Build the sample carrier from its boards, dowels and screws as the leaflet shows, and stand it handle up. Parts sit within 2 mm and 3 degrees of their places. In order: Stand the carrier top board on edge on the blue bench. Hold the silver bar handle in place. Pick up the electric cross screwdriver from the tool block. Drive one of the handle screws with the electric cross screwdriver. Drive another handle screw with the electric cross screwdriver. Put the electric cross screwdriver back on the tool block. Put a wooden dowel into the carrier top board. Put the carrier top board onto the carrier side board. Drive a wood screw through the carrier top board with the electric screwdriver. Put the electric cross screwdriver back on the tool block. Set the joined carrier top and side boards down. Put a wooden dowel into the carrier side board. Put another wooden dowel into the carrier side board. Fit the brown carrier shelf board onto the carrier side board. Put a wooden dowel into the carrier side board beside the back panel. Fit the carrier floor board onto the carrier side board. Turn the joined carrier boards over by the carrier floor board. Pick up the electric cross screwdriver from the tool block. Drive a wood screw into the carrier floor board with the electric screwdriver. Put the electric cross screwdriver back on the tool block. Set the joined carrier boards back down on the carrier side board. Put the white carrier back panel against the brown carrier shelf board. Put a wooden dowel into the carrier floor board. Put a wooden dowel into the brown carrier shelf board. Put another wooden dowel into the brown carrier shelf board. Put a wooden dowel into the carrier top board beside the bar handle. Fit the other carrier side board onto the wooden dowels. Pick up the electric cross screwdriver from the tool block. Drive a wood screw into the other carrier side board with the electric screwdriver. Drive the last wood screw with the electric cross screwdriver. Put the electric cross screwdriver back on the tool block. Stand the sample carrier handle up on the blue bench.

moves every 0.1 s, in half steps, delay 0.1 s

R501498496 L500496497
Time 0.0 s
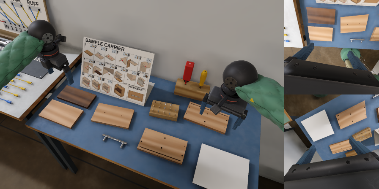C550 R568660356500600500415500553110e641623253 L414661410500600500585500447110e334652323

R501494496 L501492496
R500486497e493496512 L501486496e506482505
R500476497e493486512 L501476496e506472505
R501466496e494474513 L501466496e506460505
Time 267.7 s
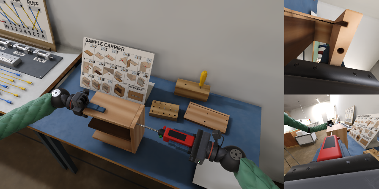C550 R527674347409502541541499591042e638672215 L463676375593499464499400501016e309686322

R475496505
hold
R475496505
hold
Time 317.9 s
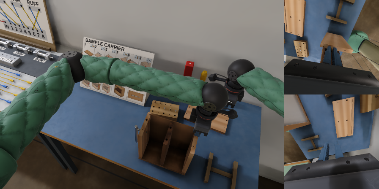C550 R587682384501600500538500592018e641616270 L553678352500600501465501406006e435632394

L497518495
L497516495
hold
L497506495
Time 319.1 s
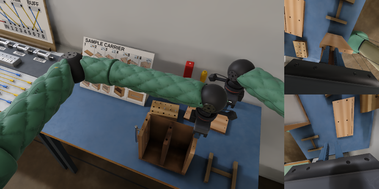C550 R587682384501600500538500592018e642616270 L553677352500600501465501406016e435632394

L497480495
L493486486
L488496480
L490506484
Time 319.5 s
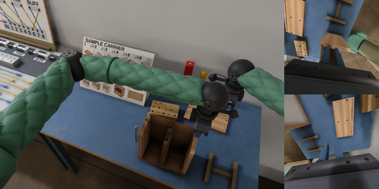C550 R587682384501600500538500592018e642616270 L552675349500600501465501406016e435631394

L494514492
L497516497
L497520497
L497528497
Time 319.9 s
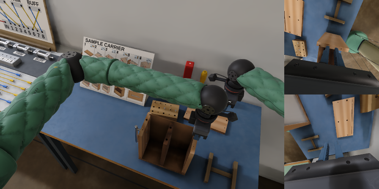C550 R586682384501600500538500592018e641616270 L552677349501600501465501406017e435632394

L497536497
L497538497
L497542497
hold
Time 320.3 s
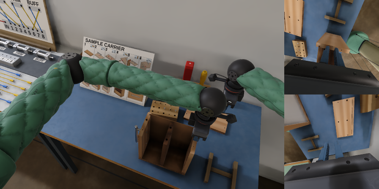C550 R586682384501600500538500592018e641616271 L552679349501600502465503406016e435633394

hold
hold
L497526497
L497520497
L497514497
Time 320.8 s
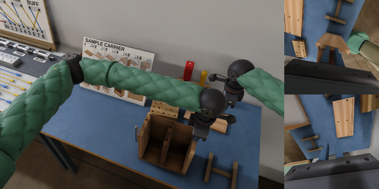C550 R587683384501600500538500592018e641617271 L552679349501600502465502406016e435633393

L497510497
L497508497
hold
L497508497497500500500
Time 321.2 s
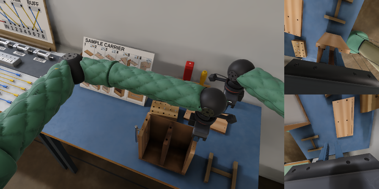C550 R587682384501600500538500592018e641617271 L552679349500600501465501406016e435633394

hold
L497502500497500500503
L493474515499494502503
L491444536500484500500
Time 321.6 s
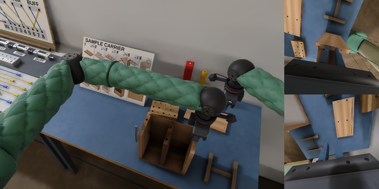C550 R587683384501600500538500592018e641617270 L552678350500600500466500406019e434633394

L484432562500474500500e474464512
L480446580498468499500
L477468596498464499500
L478490601500462500500
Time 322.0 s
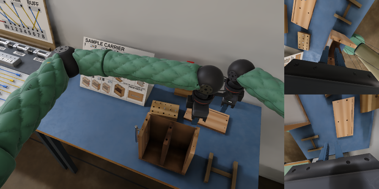C550 R587682384501600500538500592018e642617270 L548667366500600499487500401019e427627396

L478516599499466502500
L480534596500472500500
L482548587500480500500
L482558581500486500500e483524499
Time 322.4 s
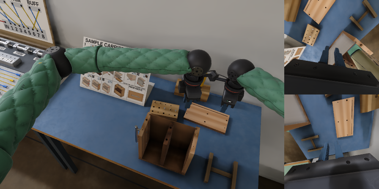C550 R587682384501600500538500592018e642617270 L545673386500600499508499400019e419630397

L483568574500492500500
L484570570503496500500
L483580564503496500500
L485582558
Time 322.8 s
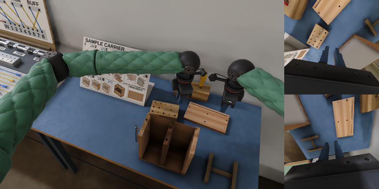C550 R587682384501600500538500592018e642617270 L542689401500600499513499401019e415636396

L485588555
L489586551e509540489
L489588548e512538489
L488588542e517540488
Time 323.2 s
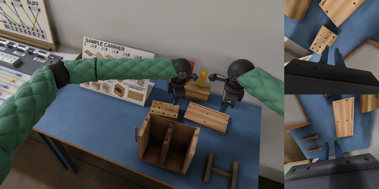C550 R587682384501600500538500592018e642617270 L540708412499600499513499401019e414643395

L491584529e519544487
L496572515e522540487
L496542505
L497512500
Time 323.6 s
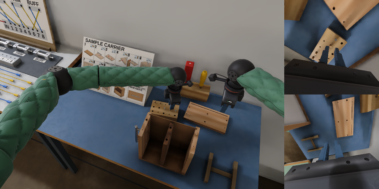C550 R587682384501600500538500592018e642617270 L539722417499600499513499401019e415649393

hold
hold
L497508500
L496522502501498498500
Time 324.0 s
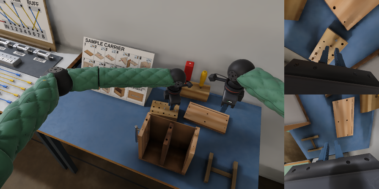C550 R587682384501600500538500592018e642617270 L539723417500600499513499401019e415650393

L497528500
L497522500
L498510499
L497502497
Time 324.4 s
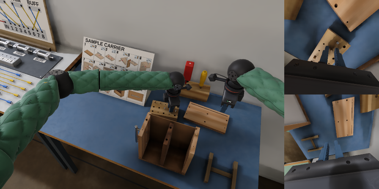C550 R587682384501600500538500592018e642617270 L539729417500600500514500401019e415653392

hold
L497496497500500500481
hold
hold
hold
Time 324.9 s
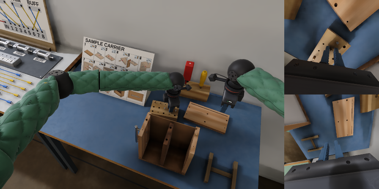C550 R587682384501600500538500592018e642617270 L539729417500600500514500401007e415653392

hold
hold
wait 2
L498474499
L498450499
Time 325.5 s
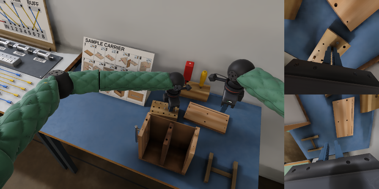C550 R587683384501600500538500592018e642617270 L539727417500600500514500401006e415652392

L497434497500502500500
L495430491e506472508
L492416475500506500500e501462511
L491402461500510500500e498460512
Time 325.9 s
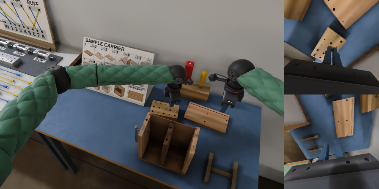C550 R587682384501600500538500592018e642617270 L538713415500600500512500401006e413645394

L490392453500512500500e497458510
L490390450499512502500
L488392449499512502500
L488396446500514500500
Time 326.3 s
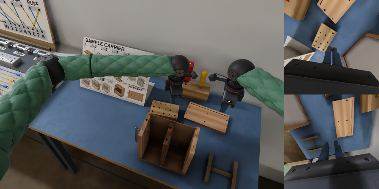C550 R587682384501600500538500592018e642617270 L536691405500600500503500400006e410636397

L487402440500516500500e502460507
L487404434499516502500
L485410425499518502500
L484418416497520500500
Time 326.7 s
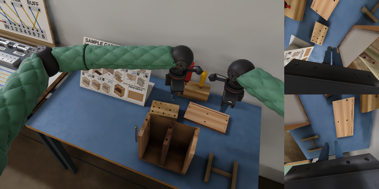C550 R587682384501600500538500592018e642617270 L534672392500600501492501400006e408627398

L483430405498524499500
L480452400500526500500e513484500
L479488394499526502500e510498501
L479520397499526502500
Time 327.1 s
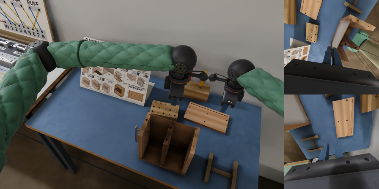C550 R587682384501600500538500592018e642617270 L531662371500600501474501403006e408623398

L485546425497518500500
L490552453498512499500
L494538479
L496512492
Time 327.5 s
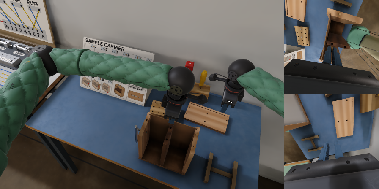C550 R587682384501600500538500592018e642617270 L529671361500600500465500406006e409628398

L497500497
hold
L498500499
L498510499
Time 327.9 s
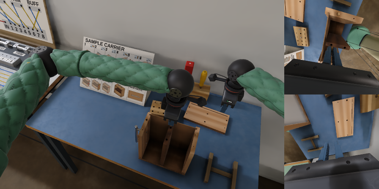C550 R587682384501600500538500592018e642617270 L529672360500600500465500406006e409629398

L498520499
L498520499
L496514499
L497510497
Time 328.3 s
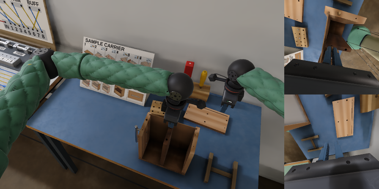C550 R587682384501600500538500592018e642617270 L529677360500600500465500406006e409631397

L497508497
hold
hold
hold
L498508496
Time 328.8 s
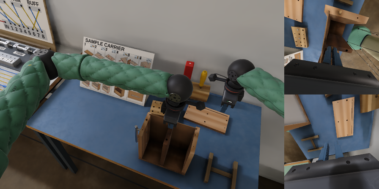C550 R587682384501600500538500592018e642617270 L529677360500600500465500406006e409632397

L498514496
L498516496
L497520495
hold
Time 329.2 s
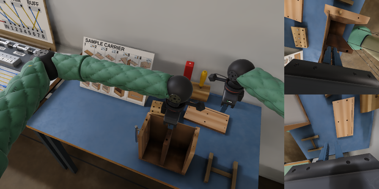C550 R587682384501600500538500592018e642617270 L529679360501600501465501406006e409633397

L497514495499500502500
L497506495
L497500495499500502510
hold
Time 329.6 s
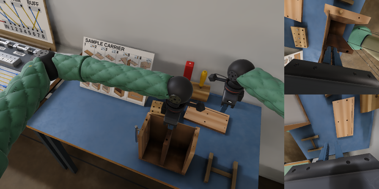C550 R587683384501600500538500592018e642617270 L529679360500600501465500406006e409633397

hold
hold
L497494497
L497486500
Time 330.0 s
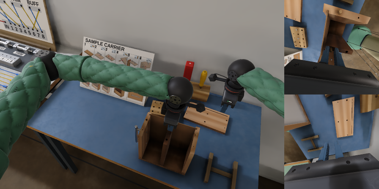C550 R587682384501600500538500592018e642617270 L529679360500600500465500406016e409633397

L497478500
L498476499
L498478496
L493488486
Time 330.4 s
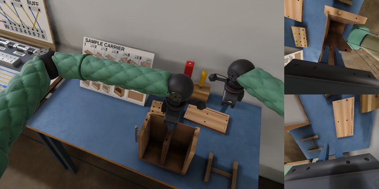C550 R587682384501600500538500592018e642617270 L529675360500600500465500406016e409631397

L490498478
L490508481
L494514492
L496516499
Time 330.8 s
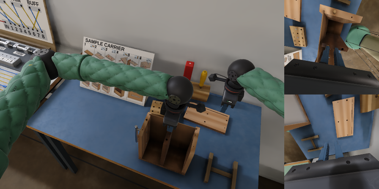C550 R587682384501600500538500592018e642617270 L528676357500600500465500406016e409632397

L497522500
L497530500
L497536500
L496540499e497518497
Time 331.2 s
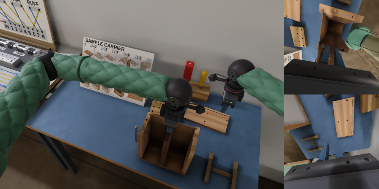C550 R587682384501600500538500592018e641617270 L528678357500600501465501406016e409633397

L496542499e501520496
hold
L496536499
hold
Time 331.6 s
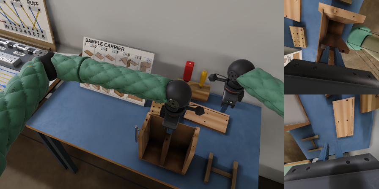C550 R587682384501600500538500592018e641617271 L528679357501600502465502406016e409633397

hold
L497526497
L497518497
L496510499
L496504499
hold
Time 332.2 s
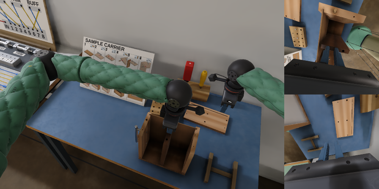C550 R587683384501600500538500592018e641617271 L528679357500600501465501406016e409633397

L497504497
hold
hold
L494470516500494500503
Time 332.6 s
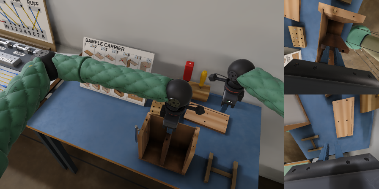C550 R587682384501600500538500592018e642617270 L528679357500600501465500406016e409633397

L491438539500488500503
L488428568500480500503
L485444587500474500500
L485468599500470500500
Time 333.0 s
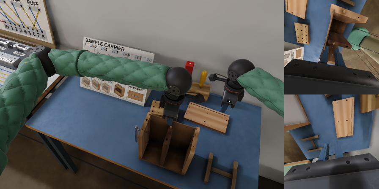C550 R587682384501600500538500592018e642617270 L526669367499600500475500403019e404627398

L484490601500468500500e473492501
L484512604500468500500
L485528599501470498500
L486546592501472498500
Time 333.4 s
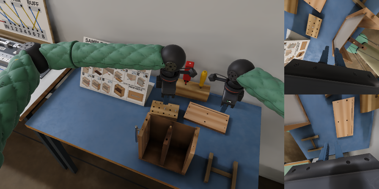C550 R587682384501600500538500592018e642617270 L524668389499600500497500400019e398626398

L485556587501474498500
L486568582500476500500
L488574573500478500500e502534494
L489580569503478500500
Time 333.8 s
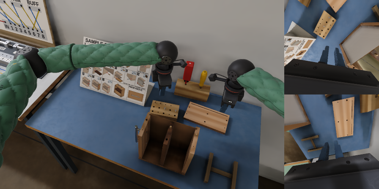C550 R587682384501600500538500592018e642617270 L521681407500600499515499401019e395632397

L489582564503480500500
L490586559501482498500
L489590556501482498500
L491592555501482498500e522544492
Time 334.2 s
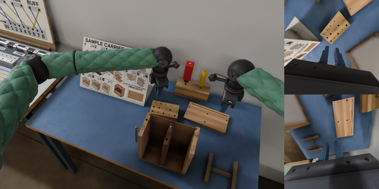C550 R587682384501600500538500592018e642617270 L520699421500600500529500404019e395641395

L492590548501486498500e525540492
L494584532501490498500
L496574515
L497542503
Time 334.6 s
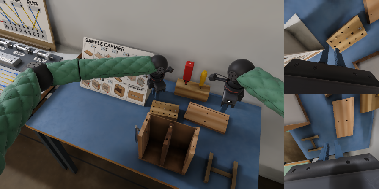C550 R587682384501600500538500592018e642617270 L518718429500600499538499408019e397648394

L497514500
hold
L498496499500498500500
hold
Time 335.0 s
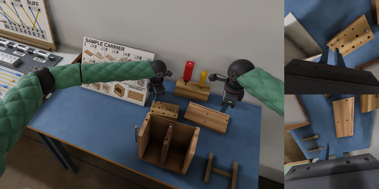C550 R587682384501600500538500592018e642617270 L518722430500600500538500408019e397649393

hold
L498514499
L498530499
L498534499
